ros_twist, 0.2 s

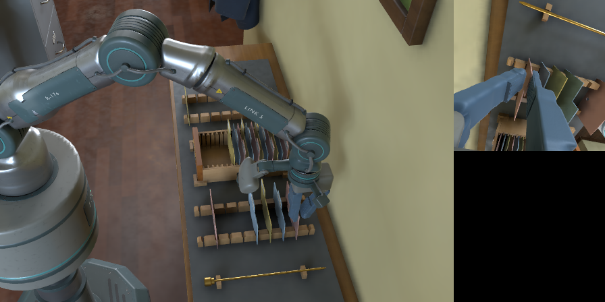R 645 -274 97, -1 0 -100, -99 13 1, 8. Base. Camera 305 -898 1041, 18 66 -73, 97 -26 1

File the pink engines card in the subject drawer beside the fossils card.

twist: {linear: {x: 0.016, y: -0.002, z: -0.027}, angular: {x: 0.01, y: 0.01, z: 0.00}}
gripper: {position: 0.009}
cmd_vel: {linear: {x: 0.000, y: 0.000}, angular: {z: 0.00}}
